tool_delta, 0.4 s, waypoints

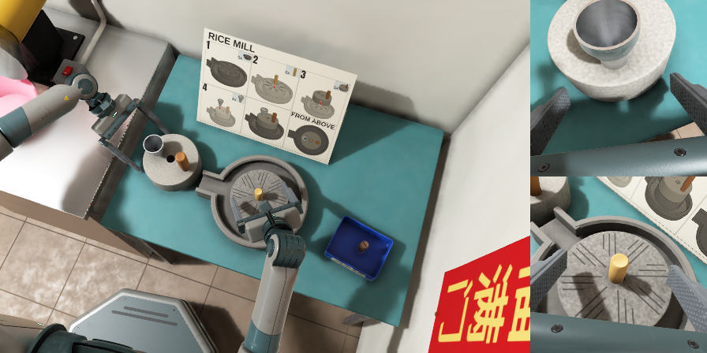R -31 1195 381, -24 67 70, 95 0 32, 128. L -352 1272 549, 57 73 -38, -55 0 -83, 128. Base. Camera 1303, -1 94 34, 100 1 0

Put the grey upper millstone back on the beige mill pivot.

R538475510518497482500 L500500500 B500500500
